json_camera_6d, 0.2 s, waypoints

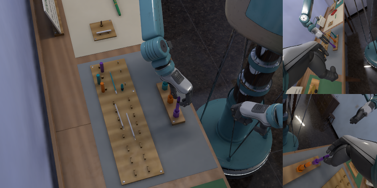R 133 15 1175, 0 58 81, 79 50 -36, 16, tips 15 31 124, 21 63 125, 4 63 126. L 320 96 1022, 0 58 82, 78 51 -35, 29, tips 16 -17 107, 16 -77 108, 6 -44 75. Base. Camera 1097, 0 -57 -82
{"right": {"position": [0.133, 0.015, 1.175], "rotation": [0.612, -0.646, 0.456, 0.791, 0.497, -0.357], "gripper": 0.016, "thumb": [0.015, 0.031, 0.124], "index": [0.021, 0.063, 0.125], "middle": [0.004, 0.063, 0.126]}, "left": {"position": [0.320, 0.096, 1.022], "rotation": [0.621, -0.640, 0.454, 0.784, 0.510, -0.354], "gripper": 0.029, "thumb": [0.016, -0.017, 0.107], "index": [0.016, -0.077, 0.108], "middle": [0.006, -0.044, 0.075]}, "base": [0.000, 0.000, 0.000]}

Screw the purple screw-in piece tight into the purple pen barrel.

{"right": {"position": [0.133, 0.015, 1.176], "rotation": [0.616, -0.644, 0.454, 0.788, 0.504, -0.354], "gripper": 0.016, "thumb": [0.015, 0.032, 0.124], "index": [0.021, 0.062, 0.125], "middle": [0.004, 0.061, 0.125]}, "left": {"position": [0.320, 0.096, 1.022], "rotation": [0.621, -0.640, 0.454, 0.784, 0.510, -0.354], "gripper": 0.029, "thumb": [0.015, -0.016, 0.107], "index": [0.016, -0.077, 0.108], "middle": [0.006, -0.044, 0.074]}, "base": [0.000, 0.000, 0.000]}
